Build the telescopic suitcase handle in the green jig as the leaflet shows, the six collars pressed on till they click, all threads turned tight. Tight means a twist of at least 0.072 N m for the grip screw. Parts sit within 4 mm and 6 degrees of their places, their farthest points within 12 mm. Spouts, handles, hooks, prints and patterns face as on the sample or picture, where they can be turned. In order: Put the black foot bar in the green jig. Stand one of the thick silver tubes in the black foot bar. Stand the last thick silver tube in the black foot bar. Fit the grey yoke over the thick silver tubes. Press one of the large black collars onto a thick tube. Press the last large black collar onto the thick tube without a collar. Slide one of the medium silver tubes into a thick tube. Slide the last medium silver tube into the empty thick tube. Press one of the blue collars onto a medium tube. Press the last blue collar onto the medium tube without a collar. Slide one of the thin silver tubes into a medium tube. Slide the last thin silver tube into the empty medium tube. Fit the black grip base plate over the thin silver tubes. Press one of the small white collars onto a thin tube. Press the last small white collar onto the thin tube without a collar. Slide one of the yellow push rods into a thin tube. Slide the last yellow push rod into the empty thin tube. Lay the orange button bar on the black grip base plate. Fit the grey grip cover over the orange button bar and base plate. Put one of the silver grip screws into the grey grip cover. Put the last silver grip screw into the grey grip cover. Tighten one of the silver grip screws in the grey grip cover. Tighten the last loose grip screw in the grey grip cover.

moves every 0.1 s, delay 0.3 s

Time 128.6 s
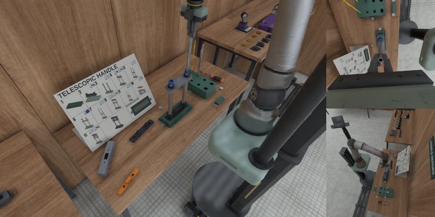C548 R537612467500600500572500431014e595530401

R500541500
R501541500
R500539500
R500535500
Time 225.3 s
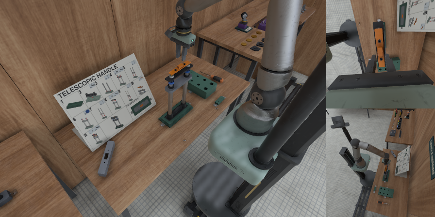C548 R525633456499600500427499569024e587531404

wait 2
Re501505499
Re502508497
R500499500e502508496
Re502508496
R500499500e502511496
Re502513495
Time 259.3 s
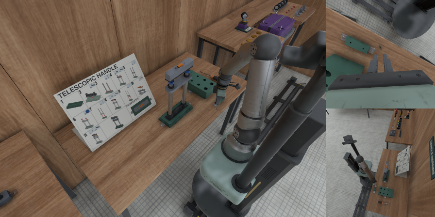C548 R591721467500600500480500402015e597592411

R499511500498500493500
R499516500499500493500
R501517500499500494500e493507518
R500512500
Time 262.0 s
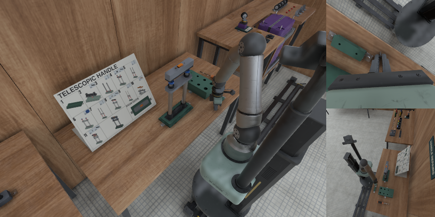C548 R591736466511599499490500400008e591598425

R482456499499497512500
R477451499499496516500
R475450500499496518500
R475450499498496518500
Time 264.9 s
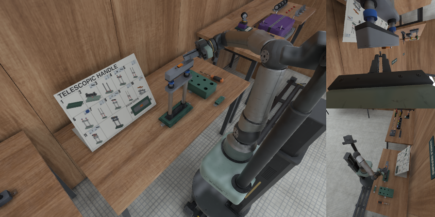C548 R530636462409531473528500404008e600588394

R500506500
R500506500
R500506500
R500505499
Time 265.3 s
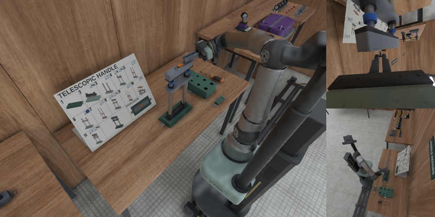C548 R530638462409531473528500404008e600588394

R500505499
hold
hold
R500500500500500500510
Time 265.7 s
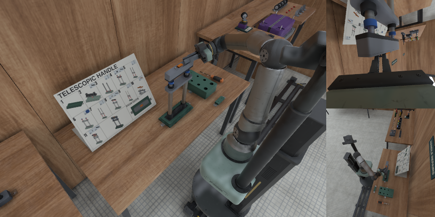C548 R530641461409531473528500404008e599589395

R500500500500500500507
hold
hold
hold
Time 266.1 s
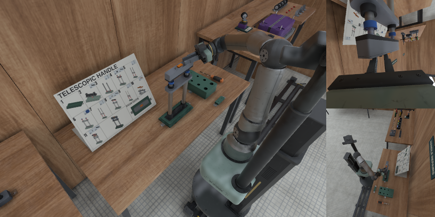C548 R530641461409531473528500404018e599589395

hold
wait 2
R500494500500500498500
R500488500501500495500
R500490500503500490500
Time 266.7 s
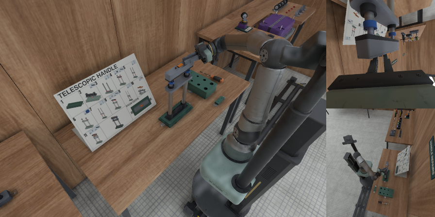C548 R530641461409531473528500404015e599589395

R500497500504500485500
R500499500505500482500
R501500501505500482500
R500501501506500482500
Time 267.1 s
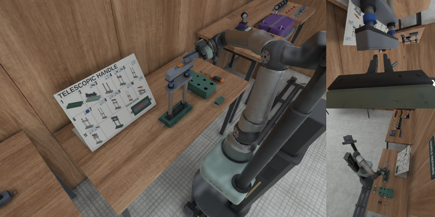C548 R530638462413542474528500404015e600588391

R500501500506500482500
R501501500505500481500
R501501500505500481500
R500501500505500482500
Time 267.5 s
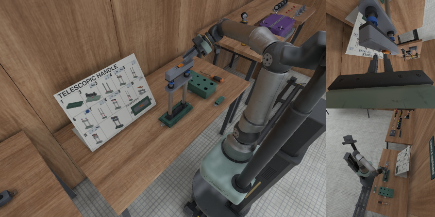C548 R530638462428566479528500404015e599588388

R500501500505500482500
R500502501506500482500
R501502500506500482500
R501502499505500481500
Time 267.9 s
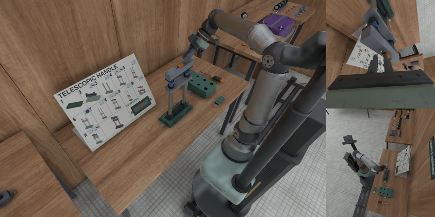C548 R530638462446583484528500404015e599588388

R500502500505500481500
R500502500505500482500
R501502500505499483500
R500502500504499487500
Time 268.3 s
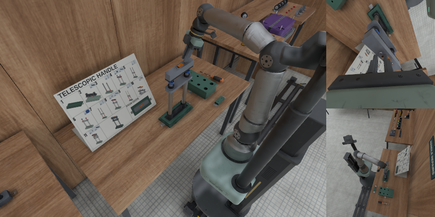C548 R531639462472596492528500404015e596588391

R500501500503497491500
R501500500502479495500
R500500500500460498500
R500500500500452500500
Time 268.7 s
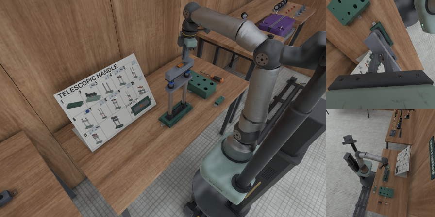C548 R531640462497600499529500404015e593589396

R500500500500450500500
R500500500500450500500
R500500500499450500500
R500500500499450500500
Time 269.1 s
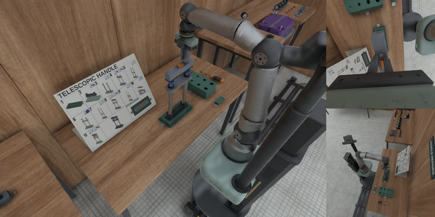C548 R531640462500600500571500429015e592589396

R500500500500450500500
R500500500500449500500
R500500500500449500500
R500500500499450500500
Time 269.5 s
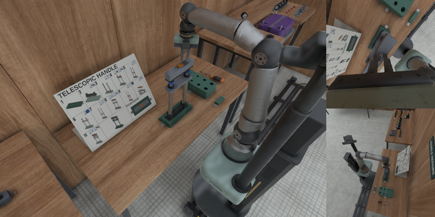C548 R531640462500600500600500498015e592589396

R500500500499450500500
R500500500500450500500
R500500500500450500500
R500500500500450500500
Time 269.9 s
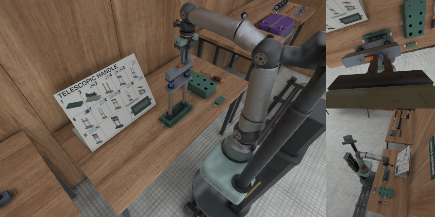C548 R531640462500600500567500574015e592589396

R500500500500450500500
R500500500500450500500e503500502
R500500500500450500500
R501500501499450500500
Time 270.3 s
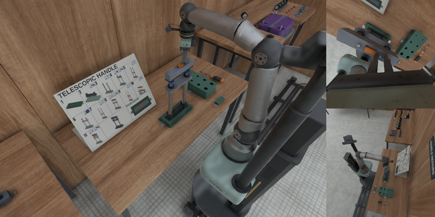C548 R531640462501600500507500600015e593589396

R499500499499449500500
R500501500500449501500
R500500500500453501500
R500500500500471500500
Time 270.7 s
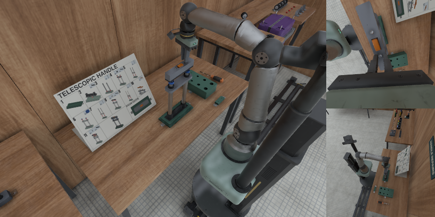C548 R531640462501600500429501571015e593589397

hold
R500500500500499500500
hold
hold
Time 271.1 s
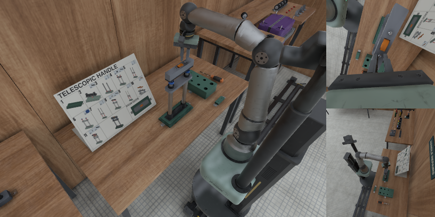C548 R531640462500600500403500525015e593589397

hold
R501504500
R502509499
R502511500
R501509500
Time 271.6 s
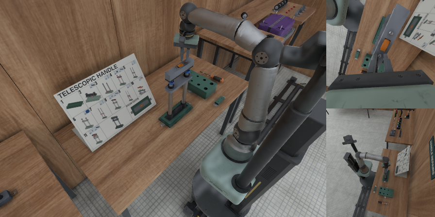C548 R531640462500600500403500524015e593589397

R500505500
hold
hold
hold
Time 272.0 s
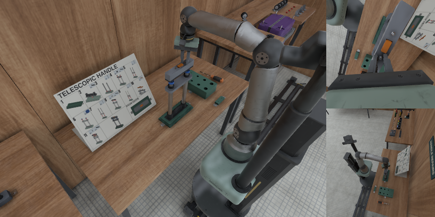C548 R532644462500600500403500524015e594589396

R500501500
R500499500
hold
R499499500
R499499500
hold
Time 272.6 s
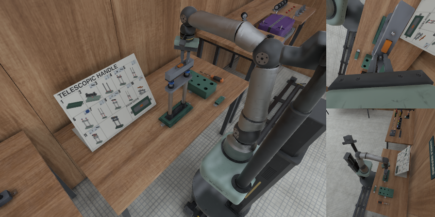C548 R532644462500600500403500524015e594589396

R500500500500500500485
R500500500
hold
hold
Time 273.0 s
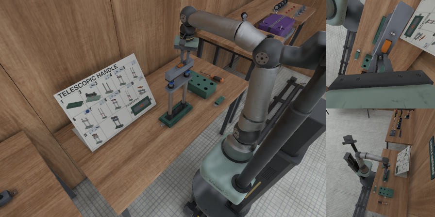C548 R531643462500600500403500524015e594589397

R500500500500503500500
R500500500500522500500
R500500500500542500500
R500500500500550500500
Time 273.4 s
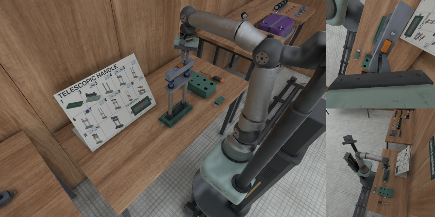C548 R531643462500600500403500524008e594589397

R500500500500552500500
R500500499500553500500
R500500500500552500500
R500500500500552500500
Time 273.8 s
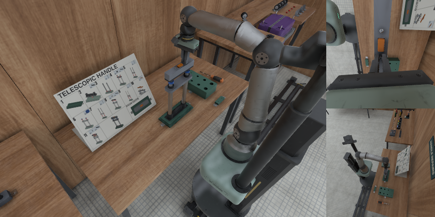C548 R531643462500600500427500569008e593589396

R500500500500552500500
R500500500500553500500
R500500500500553500500
R500500500500552500500
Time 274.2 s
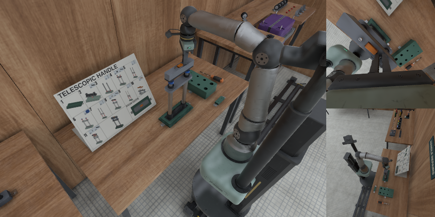C548 R531643462500600500498500600008e593589396

R500500500500552500500
R500500500499552500500
R500500500500553500500
R500500500500553500500
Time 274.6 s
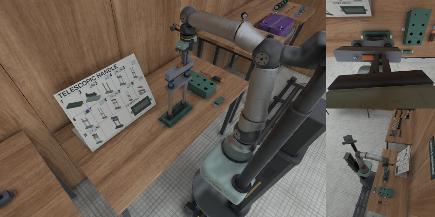C548 R531643462500600500577499564008e593589396

R500500499500552500500
R500500500500552500500
R500499500500552500500
R500499500500552500500
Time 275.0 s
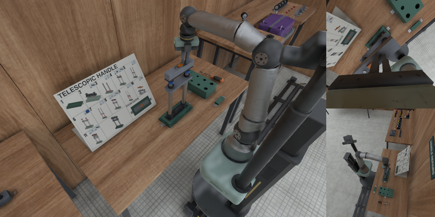C548 R531643462501600500600499500008e593589396

R500500500501552500500
R500500500501553500500
R500500500500549500500
R500500500500531500500
